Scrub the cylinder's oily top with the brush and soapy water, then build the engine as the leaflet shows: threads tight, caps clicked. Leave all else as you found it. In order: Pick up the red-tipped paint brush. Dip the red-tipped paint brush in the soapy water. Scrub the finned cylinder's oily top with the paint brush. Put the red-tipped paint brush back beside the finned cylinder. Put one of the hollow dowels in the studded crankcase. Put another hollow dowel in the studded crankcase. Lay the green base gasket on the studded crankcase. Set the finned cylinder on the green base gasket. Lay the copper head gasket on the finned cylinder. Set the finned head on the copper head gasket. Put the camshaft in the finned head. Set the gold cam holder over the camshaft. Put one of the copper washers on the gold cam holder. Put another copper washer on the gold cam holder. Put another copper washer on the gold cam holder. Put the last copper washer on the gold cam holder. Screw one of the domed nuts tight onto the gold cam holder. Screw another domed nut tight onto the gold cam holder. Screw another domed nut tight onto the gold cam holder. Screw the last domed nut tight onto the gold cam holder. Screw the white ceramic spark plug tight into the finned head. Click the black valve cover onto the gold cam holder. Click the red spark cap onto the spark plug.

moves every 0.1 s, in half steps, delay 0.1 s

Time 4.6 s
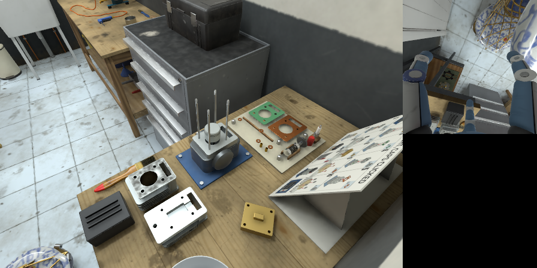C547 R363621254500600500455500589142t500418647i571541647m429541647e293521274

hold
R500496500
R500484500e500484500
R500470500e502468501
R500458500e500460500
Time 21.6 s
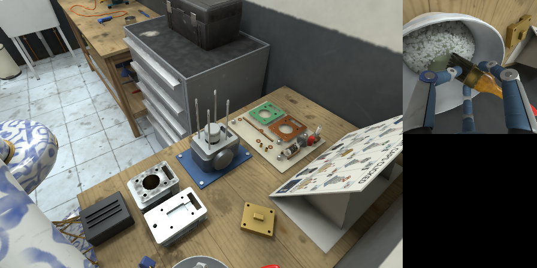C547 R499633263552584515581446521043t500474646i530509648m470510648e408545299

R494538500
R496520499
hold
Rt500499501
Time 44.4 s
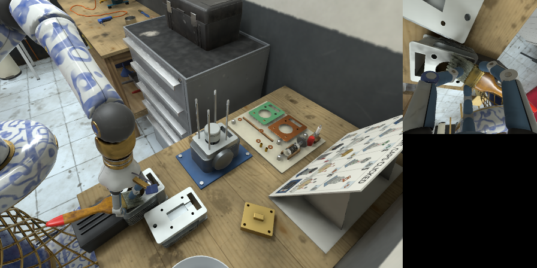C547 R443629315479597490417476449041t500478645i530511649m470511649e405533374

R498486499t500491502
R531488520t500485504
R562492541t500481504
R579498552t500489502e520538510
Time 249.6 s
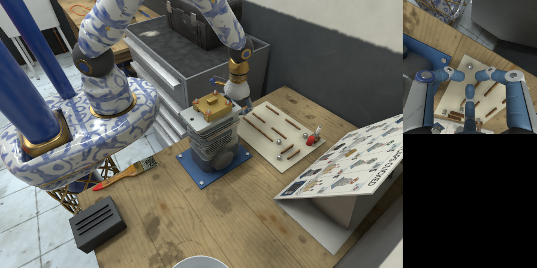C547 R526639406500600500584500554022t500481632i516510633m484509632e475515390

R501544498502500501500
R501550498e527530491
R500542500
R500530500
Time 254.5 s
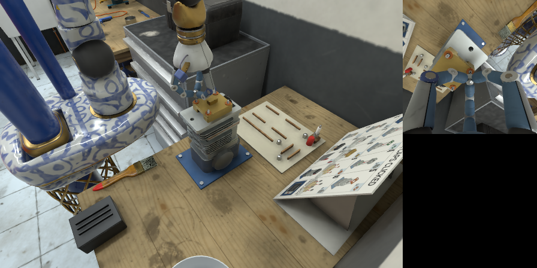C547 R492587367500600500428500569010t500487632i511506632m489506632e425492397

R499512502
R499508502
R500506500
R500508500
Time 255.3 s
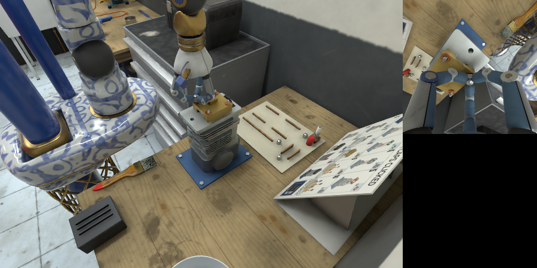C547 R492591367500600500428500569010t500487632i511506632m489506632e426492395

R500502500500534500500
R500500500499552502500
R500500500499568502500
R500502500500590500500
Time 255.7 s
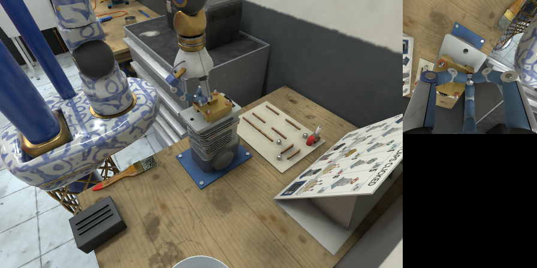C547 R492591367499600500452500588010t500487632i511506632m489506632e426492395

R500502500500606500500
R500500500499612502500
R500500500499614502500
R500502500500614500500
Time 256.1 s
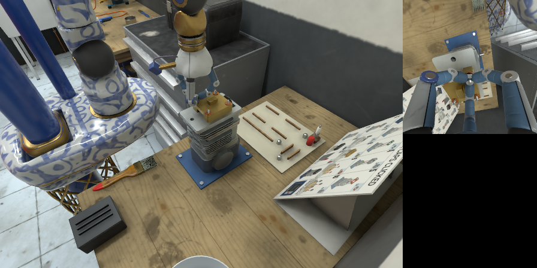C547 R492591367500600500529500596010t500487632i511506632m489506632e426492395

R500502500502614501500
R498502499501614503500
R498502499501614503500
R498502499499614502500
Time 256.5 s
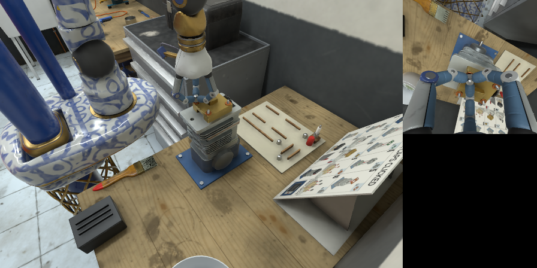C547 R492591366500600501592500540010t500487632i511506632m489506632e426492395

R498502499499614502500
R497502501500614500500
R497502501500614500500
R499500502502614501500
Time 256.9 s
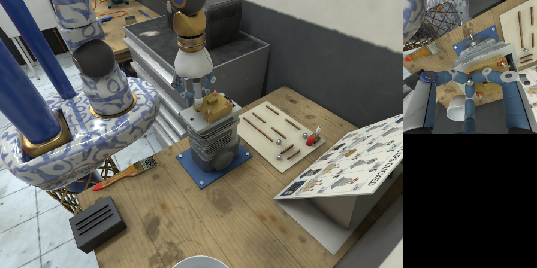C547 R492591366500600500590500456010t500487632i511506632m489507632e426492396

R499500502502614501500
R499502502499614502500
R499502502499614502500
R499502502500614500500t500504498i492495494m508494494
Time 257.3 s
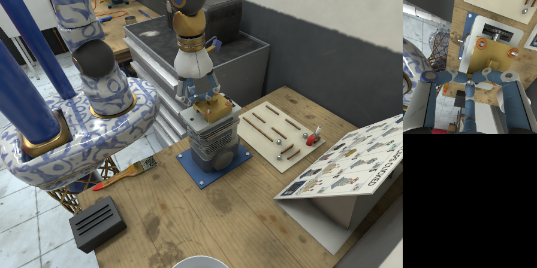C547 R492591367500600500524500403010t500487632i512505632m489507632e426492396

R499502502499614502500
R499502502501614503500
R499502502502614501500
R501500503500614500500
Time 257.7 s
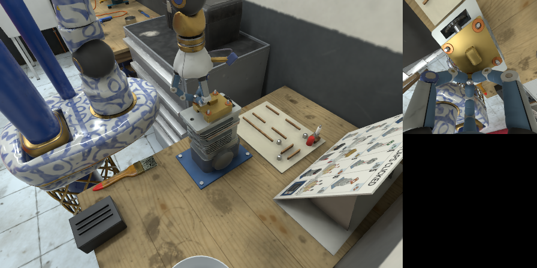C547 R492591367500600501442501419010t500487632i512506632m489506631e426492396

R501500503499614502500
R501502503499614502500
R502502501499606502500
R502500501500566500500
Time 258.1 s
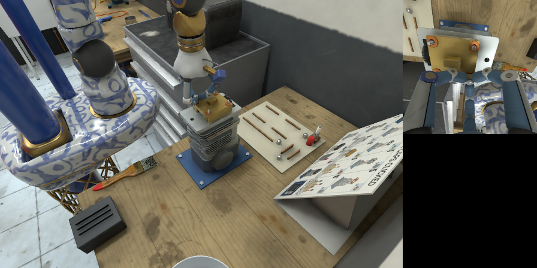C547 R492591367500600500400500491010t500487632i512505632m489506631e426492396

hold
hold
hold
R502498501t500502499i495498498m504498498
R502494501499498502500t500499500i499500500m501500500
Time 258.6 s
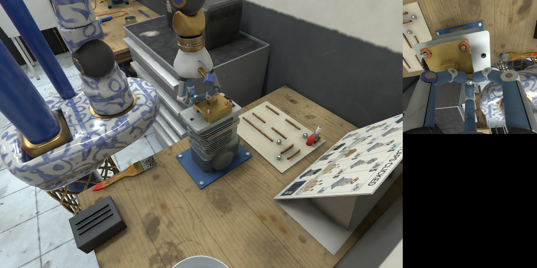C547 R492591367501600500401501510010t500487632i512505632m489506631e426492396

R500492500500490500500i501500500m499500500
R500492500500474500500t500498499i501500499m499500499
R500494500500440500500t500498500i502500499m498501499
R500498500500406500500t500497500i502501499m497502499
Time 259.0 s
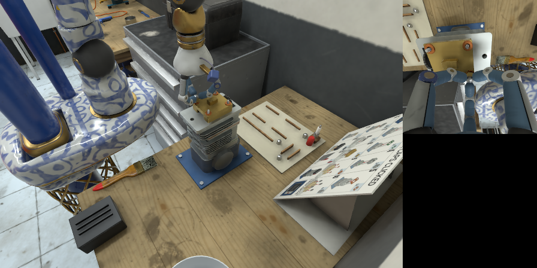C547 R492589367500600500400500494013t500485632i514506632m488506632e425492396

R500500500500390500500i503501500
R497500501500388500500i501502500m498501500
R500500500501388498500t500499500m499501501
R500500500501388498500m499501501
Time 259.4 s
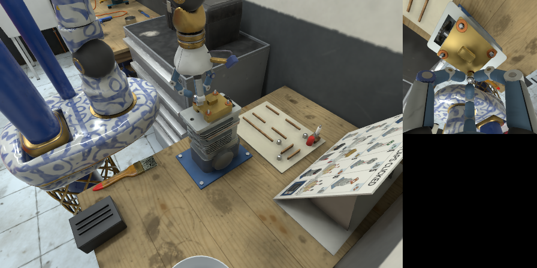C547 R492589367500600500436500423019t500482632i516508632m485508631e425492396

R498500499500388500500m499501501
R498500499500388500500i500501501
R500500500501386498500
R501500498501388498500
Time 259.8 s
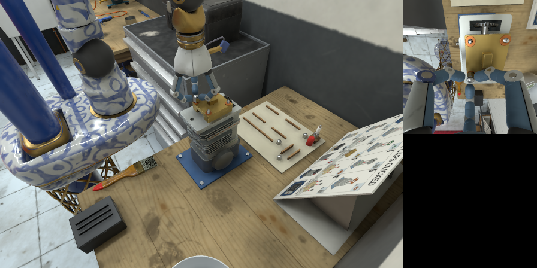C547 R492589367500600500516500401020t500482632i516509632m484509632e425492396

R501500498500388500500
R500500500500388500500
R500500500500388500500
R500500500500388500500
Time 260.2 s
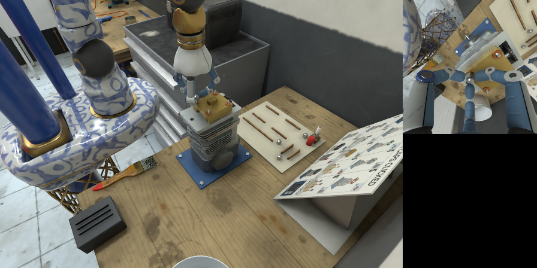C547 R492589367500600501585500448020t500482632i516509633m484509632e425492396

R503500499501386498500
R502498501501386498500
R500498500500388500500
R500500500500388500500
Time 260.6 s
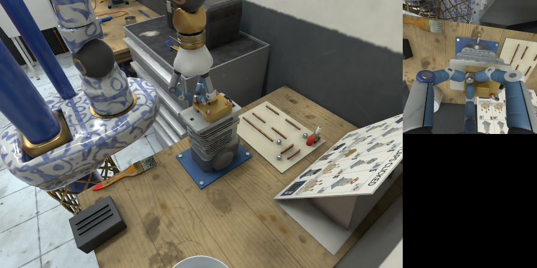C547 R492589367500600501595500530020t500482632i516509633m484509632e426492396

R500500500501388498500
R500500500501388498500
R500500500498388499500
R502500501498388499500
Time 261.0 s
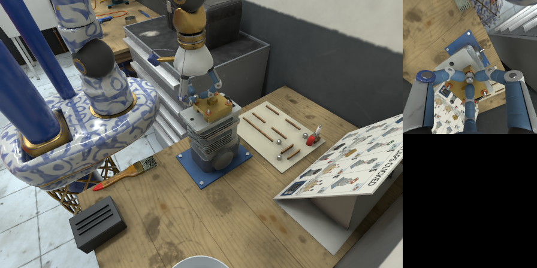C547 R492589367500600501540500592020t500482632i516509633m484509632e426492396

R502500501501388498500
R500500500501396498500
R500500500500434500500
hold
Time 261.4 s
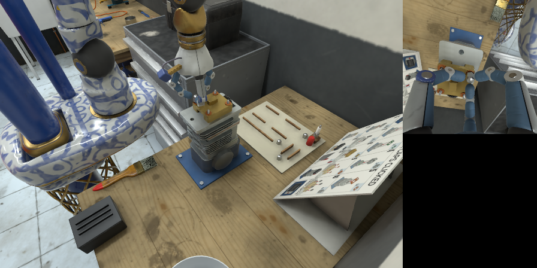C547 R493589366500600500463500593020t500482632i516509633m484509632e426492396

hold
R500498500500500500500
hold
Rt500502501i497498500m502499501
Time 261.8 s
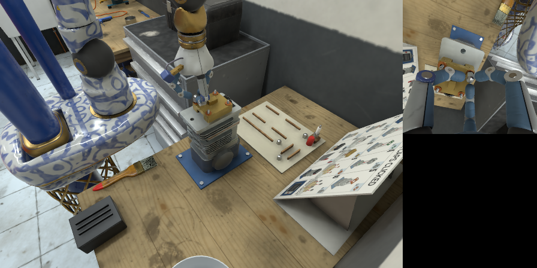C547 R493589367500600500459500591020t500482632i516509633m484509632e426492396

R500500500500502500500t500505501i495497500m504498501
R500500500500504500500t500505500
R500500500500510500500t500505500i495497500m505497500
R500500500500520500500t500505500i500500499m505497500
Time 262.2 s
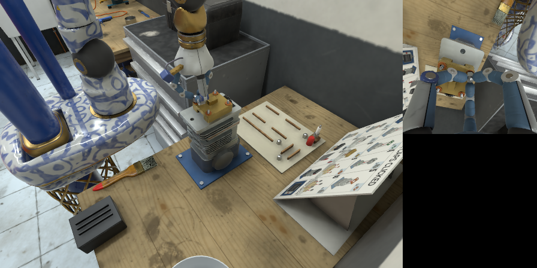C547 R493589367500600500461500592012t500486633i512507633m488507633e426492396

R500500500500554500500t500499500i500500499m505497499
R500502500500592500500t500502498i495497497m503498497
R497502501499610502500t500503496i493496496m504497495
R498502499499614502500t500504497
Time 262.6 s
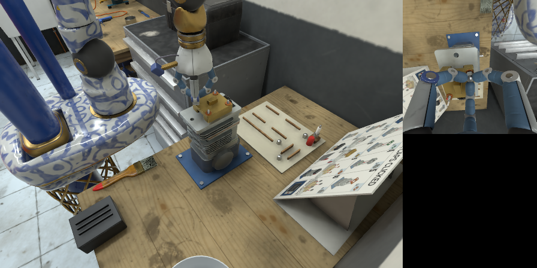C547 R493589367500600500510500599010t500487633i512507633m490506633e425492396

R500502500500614500500i495497497
R500502500500614500500
R500502500501614503500
R500502500501614503500
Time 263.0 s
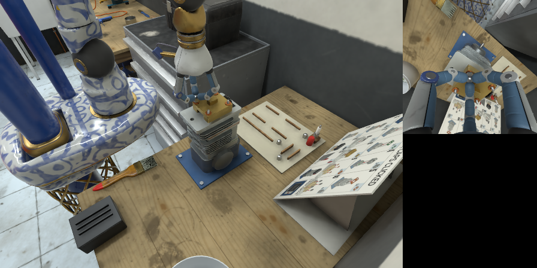C547 R492589367500600500583500556010t500487632i510507632m489506632e425492396

R498502499500612500500
R498502499500612500500i497496498
R498502499499614502500
R497502501499614502500
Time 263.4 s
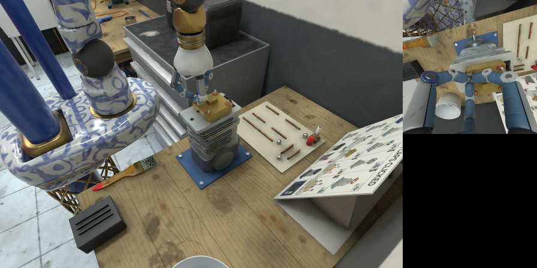C547 R492589367500600501597500474010t500487632i510507632m489506632e425492396

R497502501499612502500
R497502501500612500500
R499502502500612500500t500504497i495495497m506496496
R499502502499614502500
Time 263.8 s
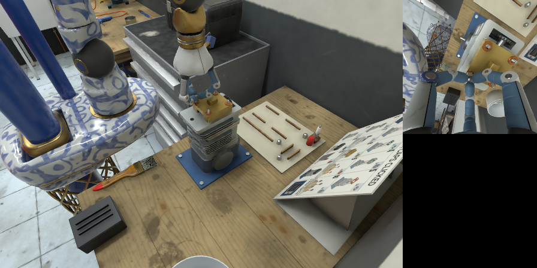C547 R492589367500600500543500410010t500487632i511507632m489506632e425492396

R499502502501614503500t500505497i494494496m508496495
R499502502500612500500
R499502502500612500500t500506496i493493495m509495494
R499502502499614502500
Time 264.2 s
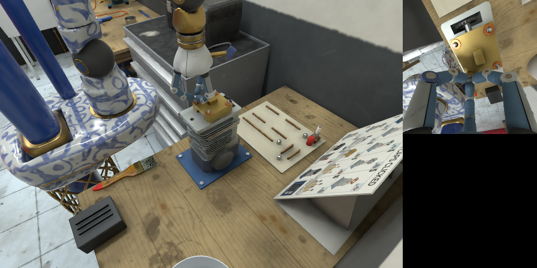C547 R492589366501600500460501408009t500487632i511507632m489506633e425492396

R499502502499614502500
R501502503499612502500
R501502503500612500500
R501502503500606500500
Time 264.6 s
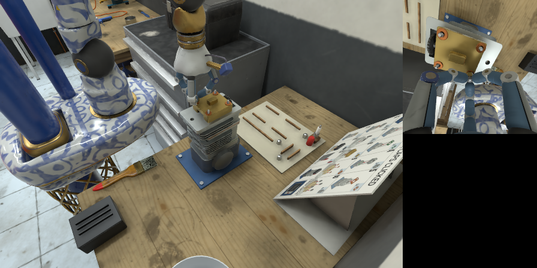C547 R492589367500600500404500471009t500487632i511507632m489506633e425492396

R501502503500566500500
hold
hold
hold
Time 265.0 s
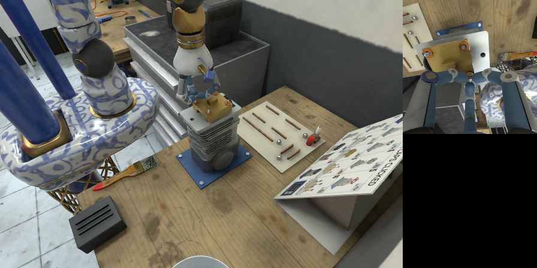C547 R492589367501600500401501510009t500487632i511507632m489506633e425492396

Rt500503498i496496498m505497497
R501502503500496500500t500499500i499500500m501500500
R501502503500488500500i501500500m499501500
R502502501500474500500t500498500i502501500m498501500
R500502500502438501500t500497500i502501500m497502500
R500500500500404500500t500497500i503501500m497502500
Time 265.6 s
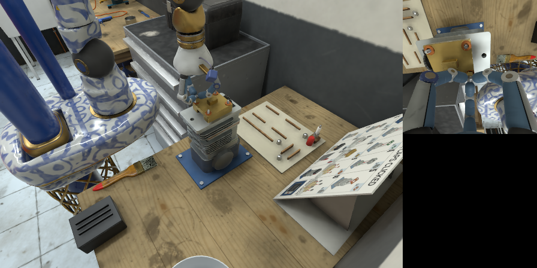C547 R492590367501600500400501495012t500486632i512508632m488507633e425492396

R500500500500390500500t500497500i504502500m497502500
R499500502500388500500
R500500500501388498500i502501500m498501500
R498500499501388498500t500499500
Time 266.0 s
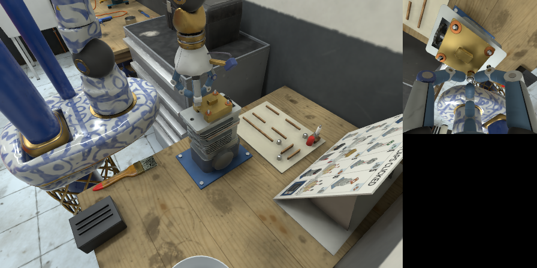C547 R492590367500600500428500430019t500483632i515509632m485509633e425492396

R498500499500388500500
R501500498500388500500
R501500498500388500500
R500500500501388498500
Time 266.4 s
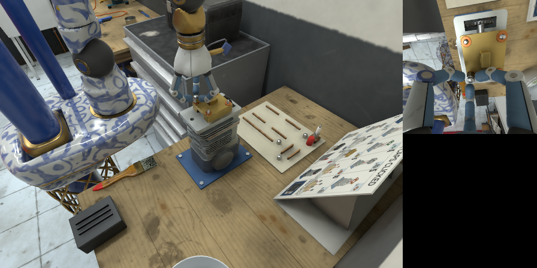C547 R492590367500600500506500400021t500482632i516510632m484509633e425492396

R500498500501388498500
R500498500500386500500
R500500500500386500500
R501500498500388500500
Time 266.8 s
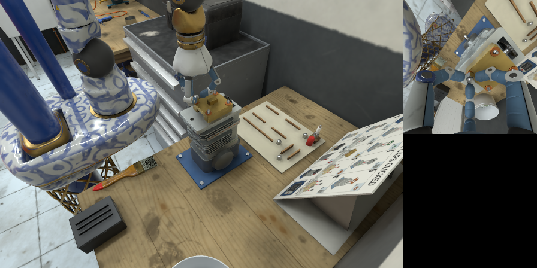C547 R492589367500600500579500439021t500482632i516510632m484509633e425492396

R501500498500388500500
R502500501500388500500
R502500501500388500500
R500500500501388498500
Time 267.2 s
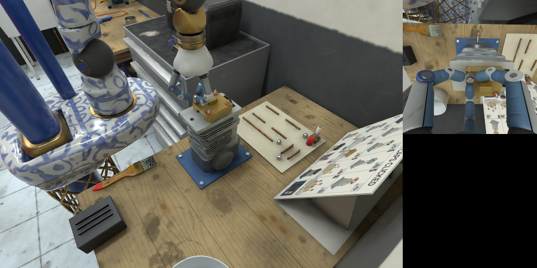C547 R492590366500600500598500520021t500482632i516510632m484509633e426492396

R500500500501388498500
R500500500500388500500
R500500500500388500500
R500500500500388500500
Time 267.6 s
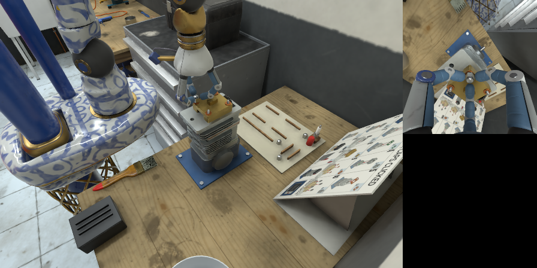C547 R492590366500600500549500587021t500482632i516510632m484509633e426492396

R499498502501388498500
R501498503501394498500
R502500501500434500500
hold
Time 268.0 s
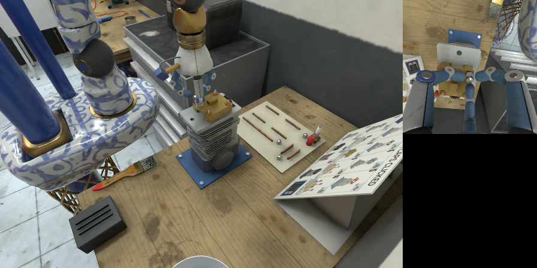C547 R492589367500600500468500595021t500482632i516510632m484509633e425492396

hold
hold
Rt500505500i496497500m504497500
R500500500500504500500
R500500500500510500500i496497500m504498500
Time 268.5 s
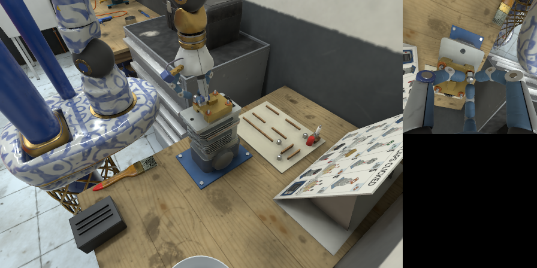C547 R493590367500600500460500591019t500483632i515509632m485509633e426492396

R500500500500520500500t500504500i496497500m505498500
R500500500500554500500t500499500i496498500m505498500
R500500500500592500500i500501500m502499500
R498500499499610502500t500502498i496498497m503498497
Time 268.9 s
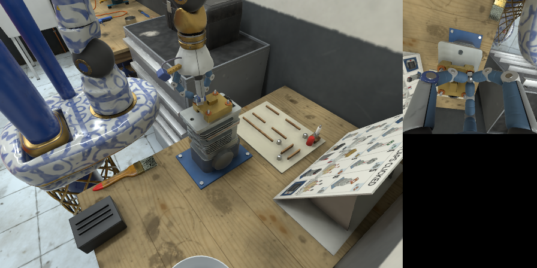C547 R493589367500600500480500598010t500487633i512506633m490506633e426492396

R498502499499614502500t500504498i495498496m504497496
R498502499499614502500
R498500499500614500500m506496495
R500502500500614500500t500504498i495496497m507496495
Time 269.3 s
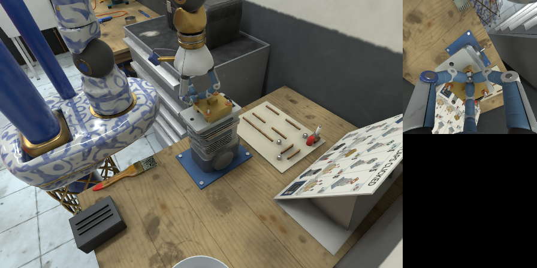C547 R492589367499600500560500580011t500486632i511507632m489507633e426492396

R500502500500612500500m508496494
R500500500499612502500t500505497i494495496m508495494
R498502499499612502500i493495495m509495493
R498502499500614500500
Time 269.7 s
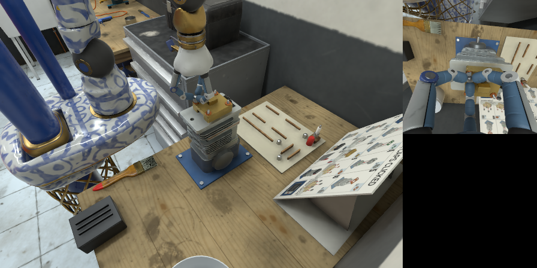C547 R492589367500600500600500506010t500487632i511507632m489507633e426492396

R497500501500614500500t500506496m510495492
R497500501500612500500
R499502502500612500500
R499502502500614500500i493493495m510495493
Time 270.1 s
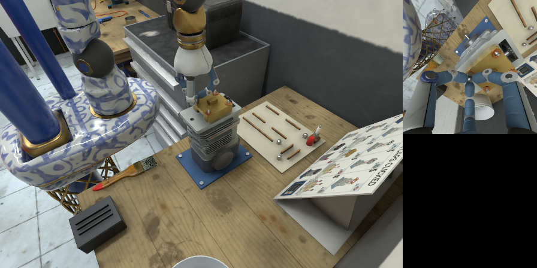C547 R492590366500600500570500428010t500487632i511508632m489506632e425492396

R499502502502614501500
R499502502502614501500
R499500502499612502500
R499500502499612502500
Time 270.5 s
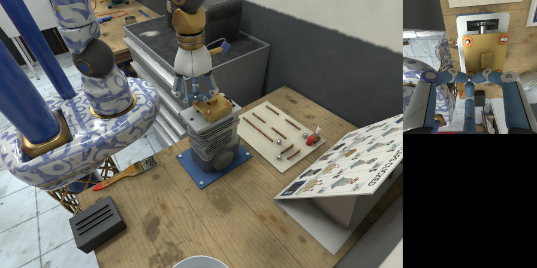C547 R492590367500600501491501400010t500487632i511508632m489506632e425492396

R499502502499614502500
R501502503500614500500
R501502503500612500500i493493495m510497494
R501502503499612502500
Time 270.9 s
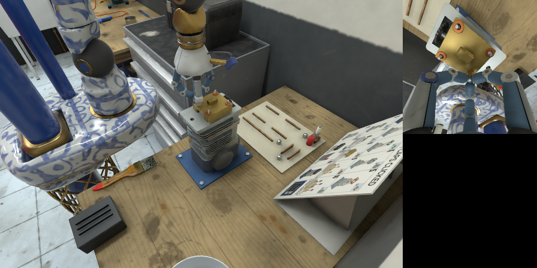C547 R492590367501600500413501451009t500487632i511507632m489506632e425492396

R501502503499606502500
R502502501500566500500
R500502500500522500500
hold
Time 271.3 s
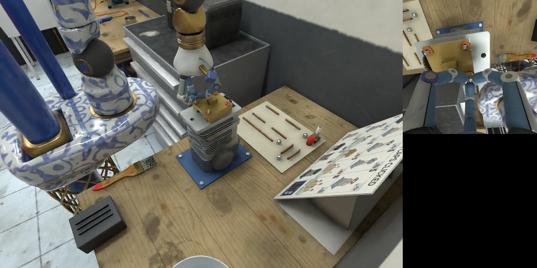C547 R492590367500600500400500509009t500487632i511507632m489506632e425492396

hold
Rt500503498i497496498m505499497
R501502503500496500500t500501500i499500500m501500500
R501502503500488500500t500499500i501500500m499500500
R500502500500472500500t500498500i502501500m498501500
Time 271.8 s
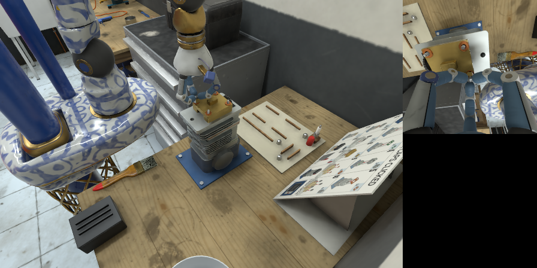C547 R492590367500600500401500510010t500487632i511507632m490506632e425492396

R500502500500438500500t500497500m497502500
R500500500500404500500t500496500i503502500m497502500
R500498500501390498500m497502500
R500500500501388498500i502501500
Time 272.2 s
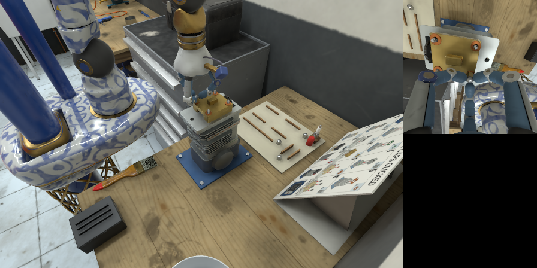C547 R492590367500600500410500456016t500483632i513509632m487508632e425492396

R500500500500388500500i502500500m498501500
R500500500500388500500
R500500500500388500500t500499501
R498500499500388500500
